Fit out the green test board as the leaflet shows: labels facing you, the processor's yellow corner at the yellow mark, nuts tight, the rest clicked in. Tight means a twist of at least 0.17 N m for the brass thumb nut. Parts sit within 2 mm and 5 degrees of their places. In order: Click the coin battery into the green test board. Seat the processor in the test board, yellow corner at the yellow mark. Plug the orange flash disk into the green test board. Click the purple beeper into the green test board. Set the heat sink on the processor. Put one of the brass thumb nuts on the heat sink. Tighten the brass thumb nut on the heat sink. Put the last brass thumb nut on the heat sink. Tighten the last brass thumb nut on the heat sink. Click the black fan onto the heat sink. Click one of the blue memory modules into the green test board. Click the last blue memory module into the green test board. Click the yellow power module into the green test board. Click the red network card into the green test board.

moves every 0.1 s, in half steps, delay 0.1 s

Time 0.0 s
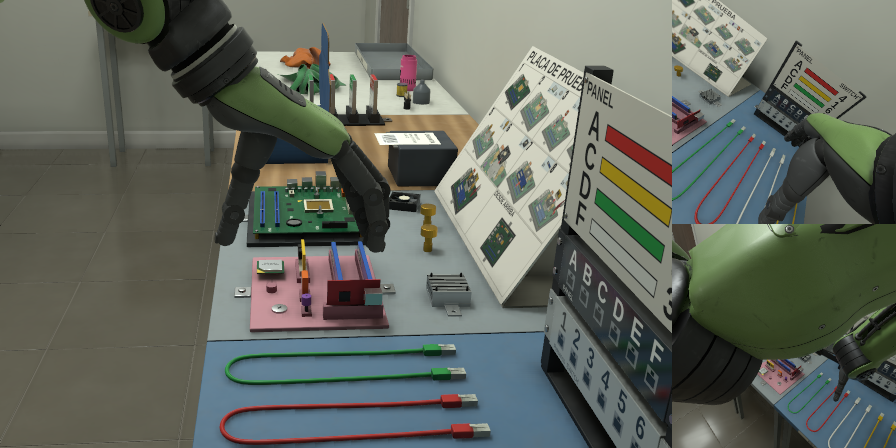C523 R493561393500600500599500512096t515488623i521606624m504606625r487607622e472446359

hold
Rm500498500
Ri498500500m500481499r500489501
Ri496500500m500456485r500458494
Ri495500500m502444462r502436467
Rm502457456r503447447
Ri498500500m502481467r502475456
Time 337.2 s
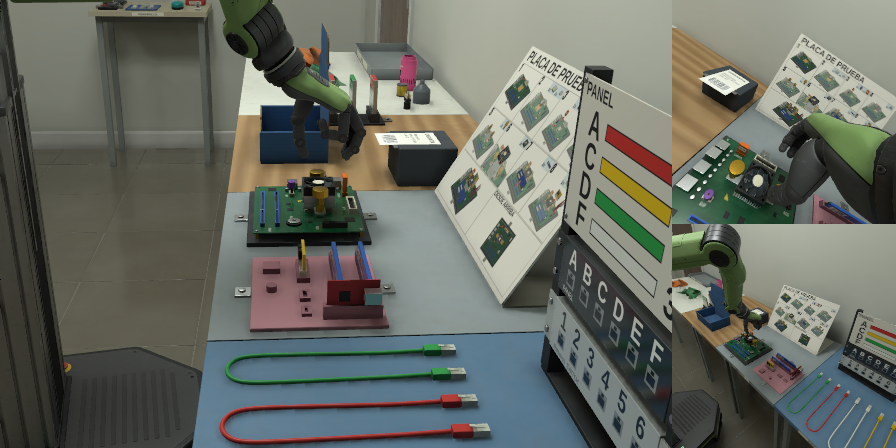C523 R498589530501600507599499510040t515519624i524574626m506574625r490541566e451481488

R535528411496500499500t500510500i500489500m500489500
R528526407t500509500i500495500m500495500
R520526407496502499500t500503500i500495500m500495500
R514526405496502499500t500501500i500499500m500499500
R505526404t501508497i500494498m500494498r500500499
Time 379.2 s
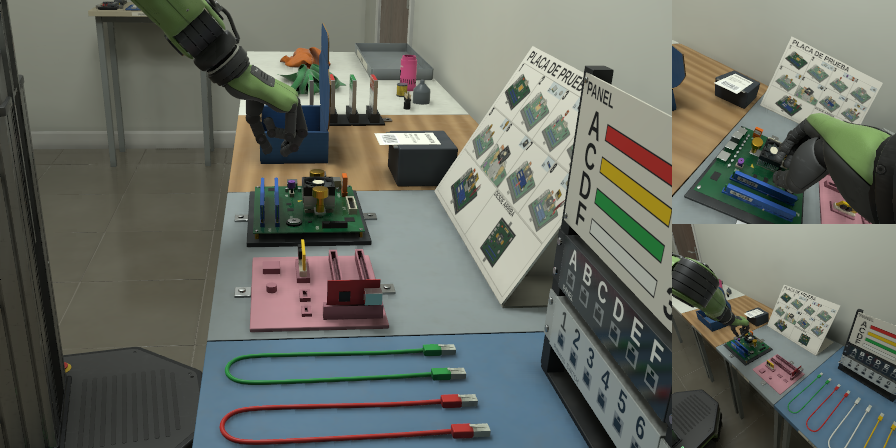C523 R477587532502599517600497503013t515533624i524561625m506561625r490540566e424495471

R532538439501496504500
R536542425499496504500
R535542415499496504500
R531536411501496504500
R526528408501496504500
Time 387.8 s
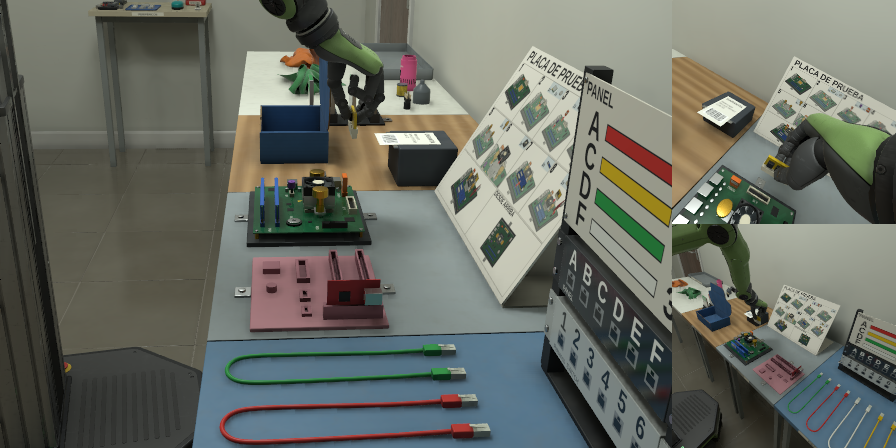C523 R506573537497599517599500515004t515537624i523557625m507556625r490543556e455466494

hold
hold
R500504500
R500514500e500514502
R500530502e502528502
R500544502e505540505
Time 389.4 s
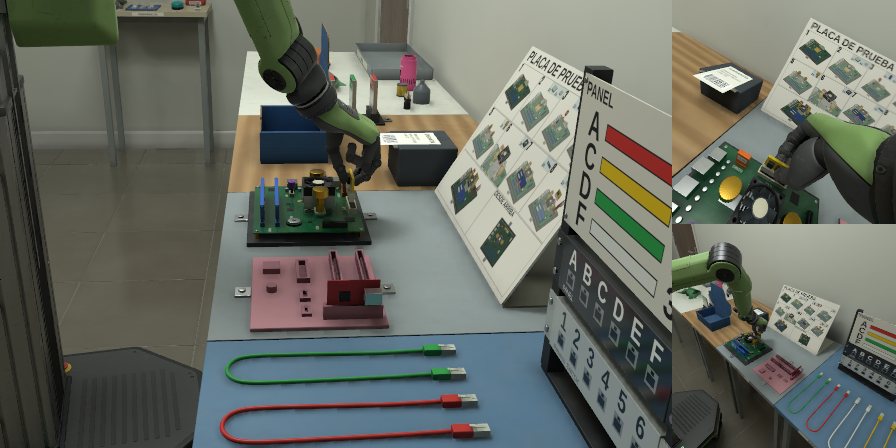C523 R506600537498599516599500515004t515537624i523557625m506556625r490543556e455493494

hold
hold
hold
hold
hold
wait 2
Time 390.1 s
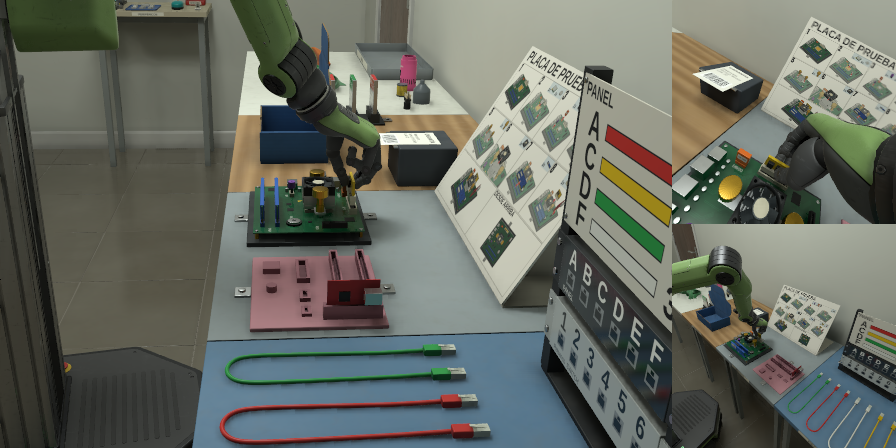C523 R506600537498599516599500515004t515537624i523557625m506556625r490543556e455493494

Rt500515495i500494498m499489494
hold
hold
R500498498
R502498498502498500500
hold
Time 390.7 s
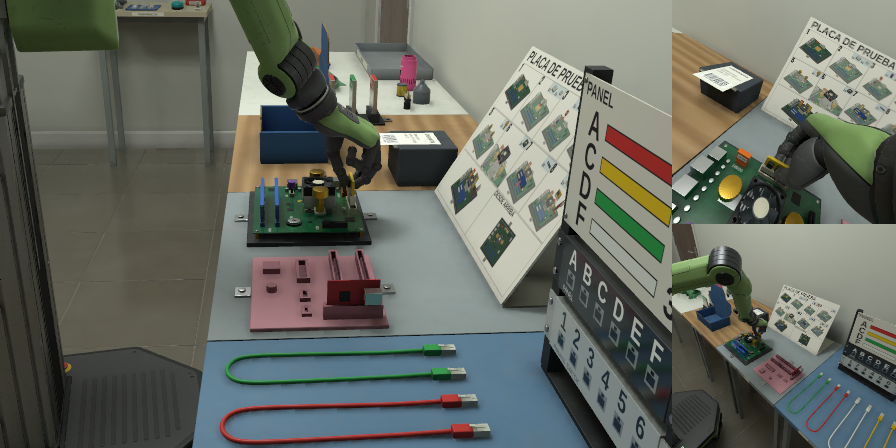C523 R506600537498599517599500516004t515537624i524557625m507555625r490543556e454494493

R500500500
hold
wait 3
R500506500e503504504
R500514500e503512504
R500514502500500500500e503514504
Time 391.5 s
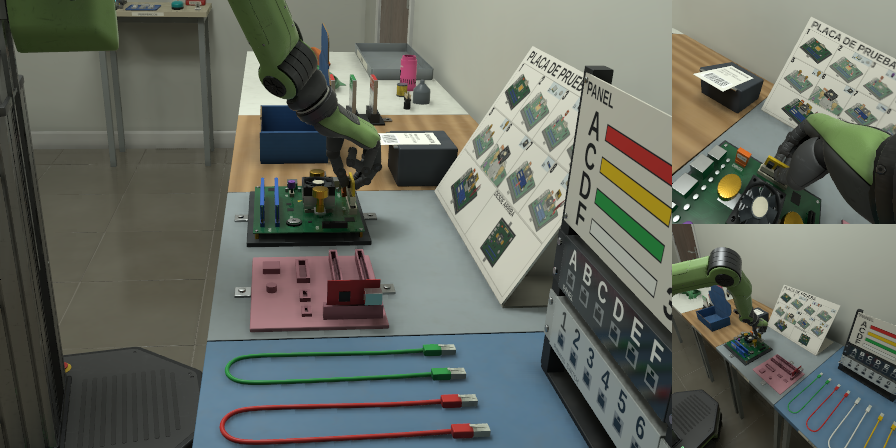C523 R506602537498599517599500516004t515537624i524557625m507555625r490543556e454495493

hold
R500502500
hold
hold
hold
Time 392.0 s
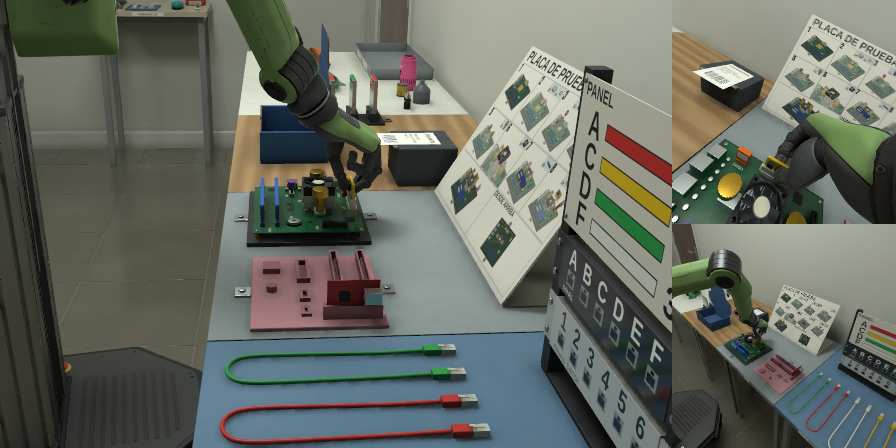C523 R506602537498599517599500516004t515537624i524556625m506555624r490543556e454496493

R498502498t501520492i498493497m499489494
R496502499t503533484i497486494m498483490r500500501
Rt505541477i496482492m498479487
Rt505541476i496481491r499500500
Rm497478486
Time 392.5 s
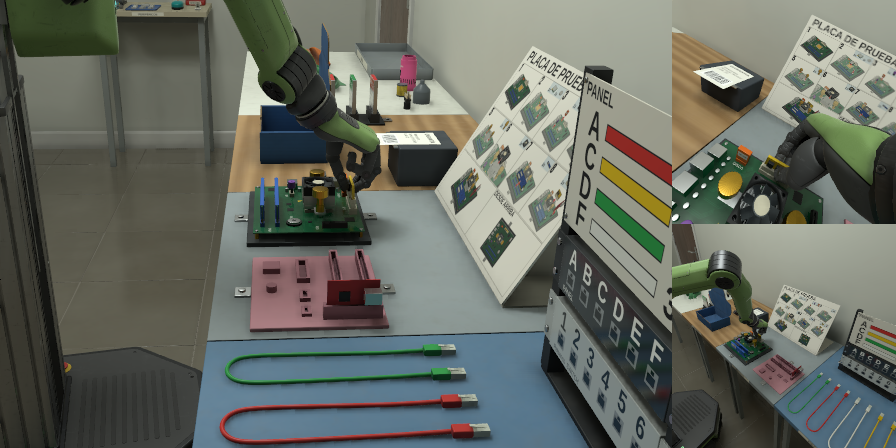C523 R506602537498599517599499516003t515538624i523556625m506555624r490543557e454496493

R498502500r500500499
hold
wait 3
R498504500
R498510500e500508500
R498514498e500514498
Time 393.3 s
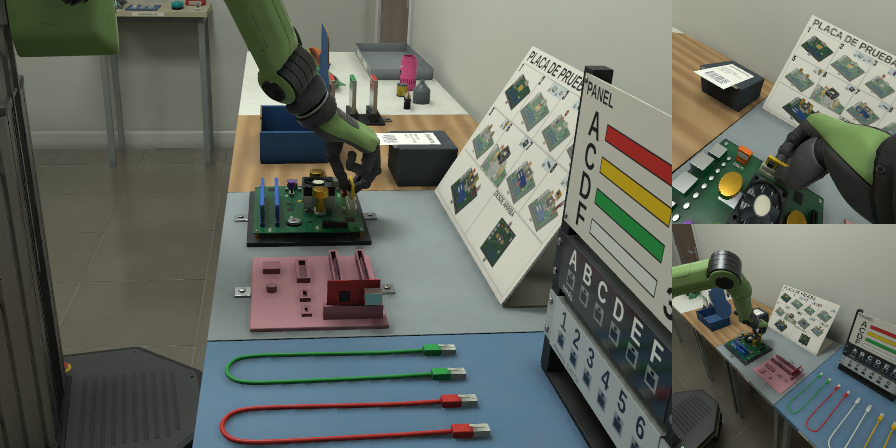C523 R506602537498599517599499516002t515538624i523556625m506555624r490543556e454496493

R498514498e498512498
hold
hold
hold
hold
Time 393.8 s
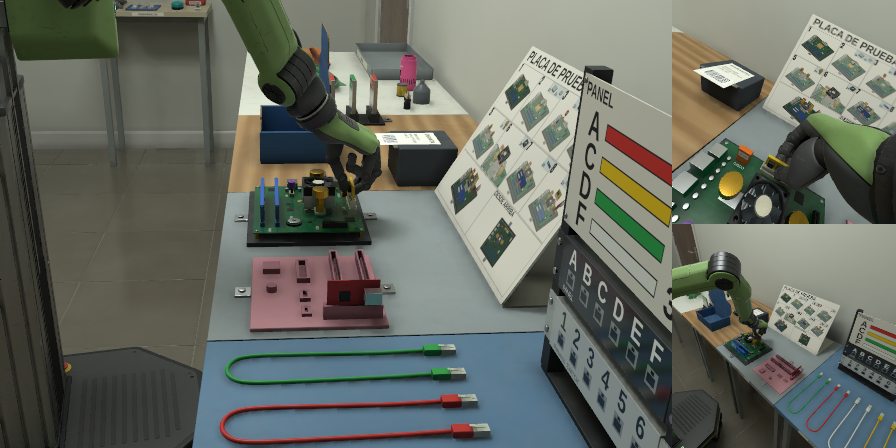C523 R506603537498599517599499516002t515538624i523556625m506555624r490543556e454497493

R498514498e497512496
R498518498e497514496
hold
Rt506541475i496480490m498481489
hold
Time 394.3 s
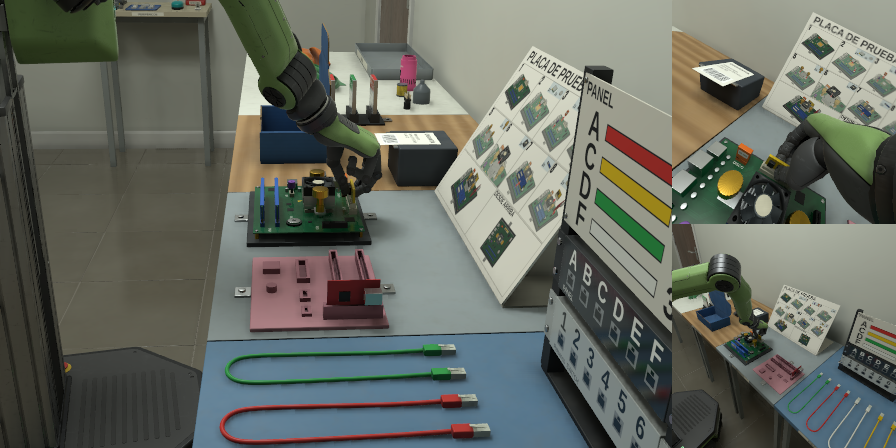C523 R507604537499599517599499516002t515538624i523556624m506554624r490543556e454498493

hold
Ri494482491
hold
R494506499
R494502499
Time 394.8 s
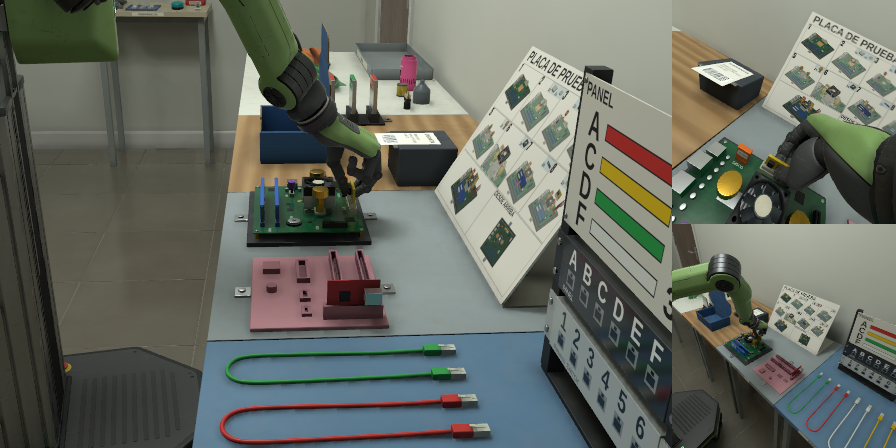C523 R507604537499599517599499516002t516538624i522556624m507554624r490543556e454498493

Ri498480490
R496502499
hold
hold
R494502499
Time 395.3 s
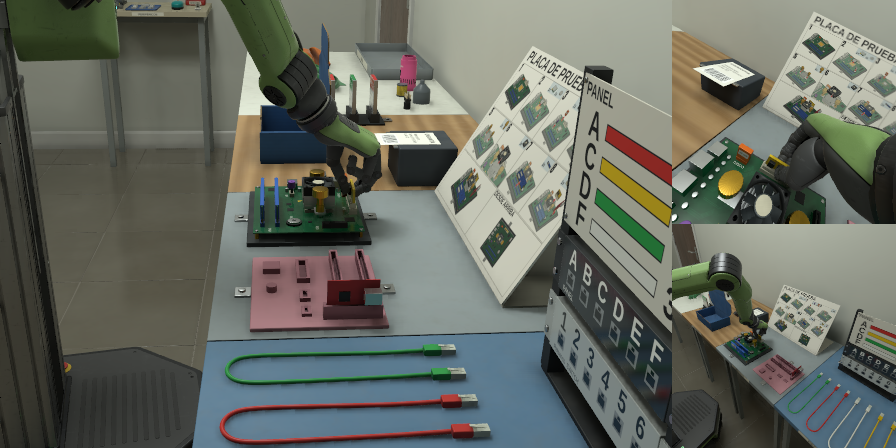C523 R506604537498599517599499516002t515538624i519556624m507555624r490543556e454498493

R492502499500500500500
hold
Rt506540476i500479490m498479488
hold
hold
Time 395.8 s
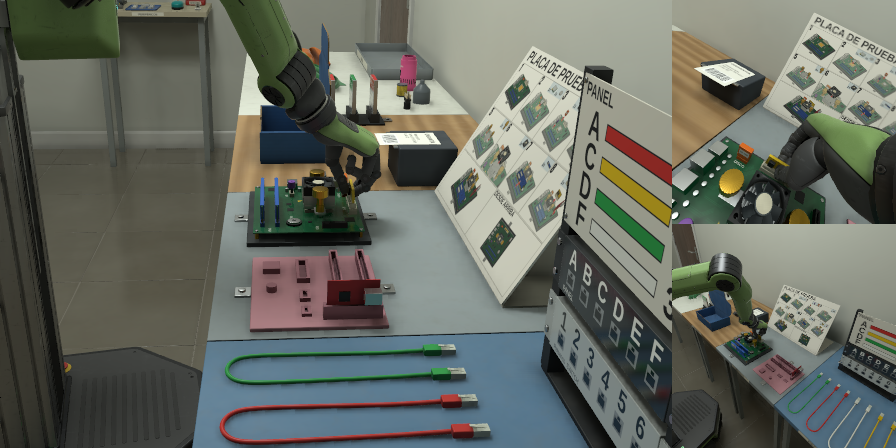C523 R506604537498599517599499517002t515538624i521556625m506555624r490543556e454498492

R498498500500500500500
hold
hold
R498500500
Rt502526488i499487495m499486493
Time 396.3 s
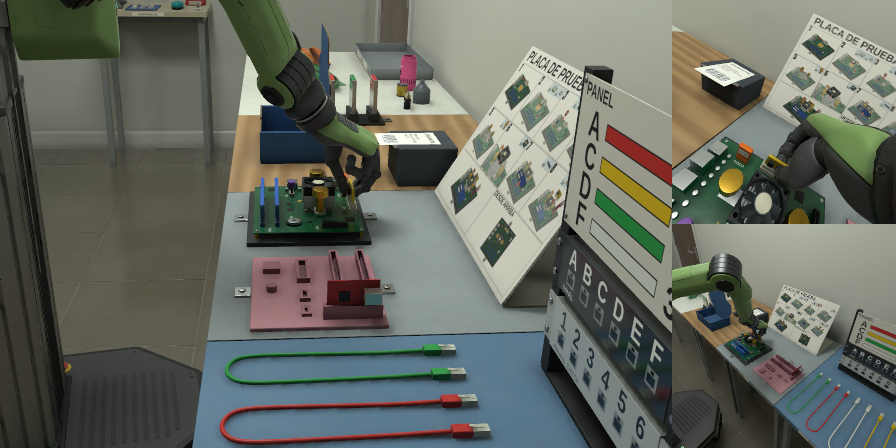C523 R506604537499599517599499517003t516538624i522556625m506555624r490543556e453498492

Rt500505498i500498499m500497499
Rt500499500i500501500m500501500
Rt500498500i499502500m500502500
Rt500497500i499503500m500503500
hold
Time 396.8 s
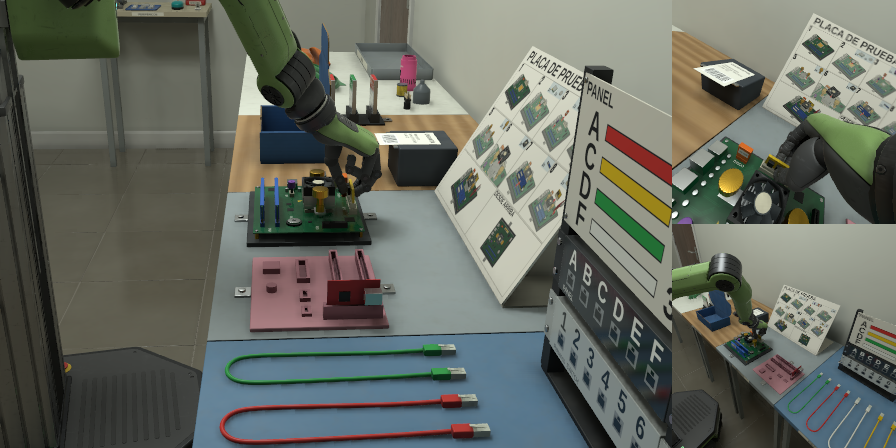C523 R506604537498599517599499516008t516536624i522559625m506558625r490543556e454497492

hold
Rt500497500
Ri500498500
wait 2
R498498500t500496501
R498492500e497494496
R498484500e498484498
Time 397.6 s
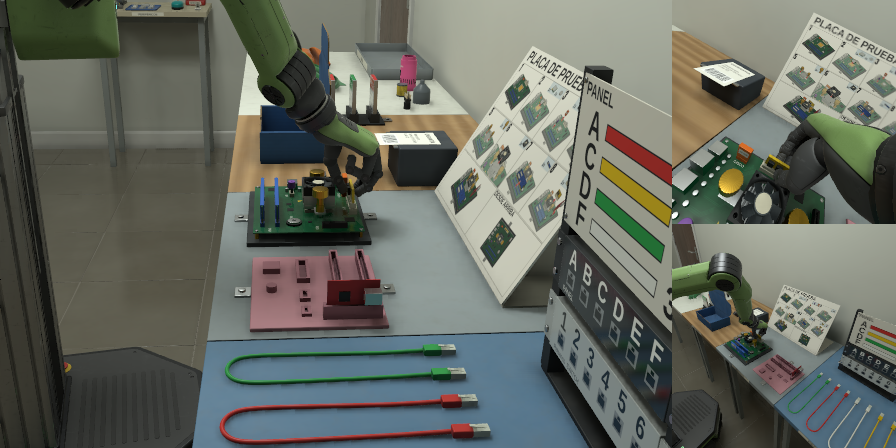C523 R506603537498599517599499517010t516535623i522559625m506560625r490543556e454497492

R498472500t500496500e500474498
R498462500t500499500e498464498
R500454500e497458496
R500446498i501501500m500501500r500498505e493456493
R500442498i501502500r500499505e491456491
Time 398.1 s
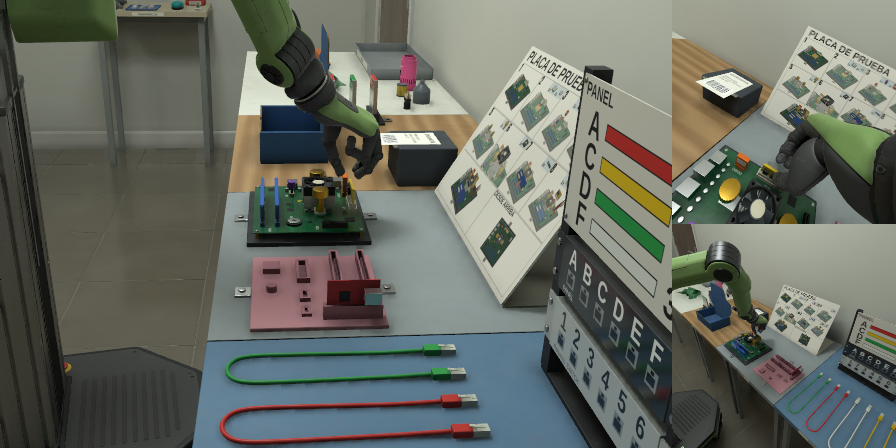C523 R506593537499599517599498517013t516532624i522559625m506560625r490542557e453488492

R500444498i502502500r500499506e495454495
R498446498m500501500r500499505e498454498
R498448500r500499505e500454500
R498446500e498454498
R500446498e498454498
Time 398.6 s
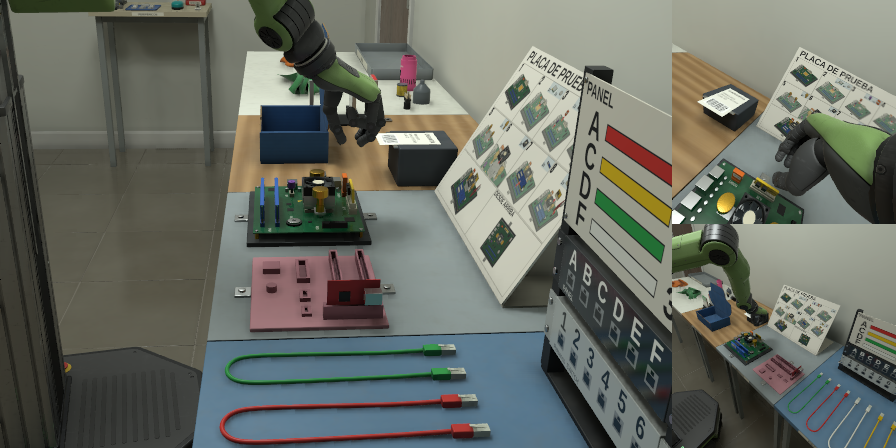C523 R506580537500598518599497517014t516532624i524561625m506561625r490541565e453475491

R497448496e498454498
R498450498e500454500
R498450498e500454500
R498448498e500452500
R498448498e500454500
